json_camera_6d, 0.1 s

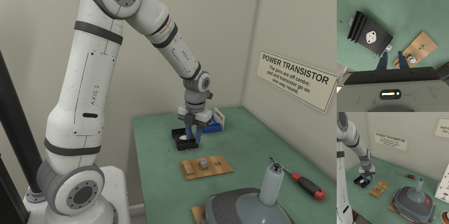R 93 96 784, 1 89 46, 82 26 -52, 29. Camera 1285, -1 -88 -47
{"arm": {"position": [0.093, 0.096, 0.784], "rotation": [0.579, -0.382, 0.721, 0.816, 0.263, -0.515], "gripper": 0.029}}

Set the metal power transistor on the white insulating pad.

{"arm": {"position": [0.107, 0.115, 0.748], "rotation": [0.214, -0.454, 0.865, 0.977, 0.090, -0.194], "gripper": 0.029}}
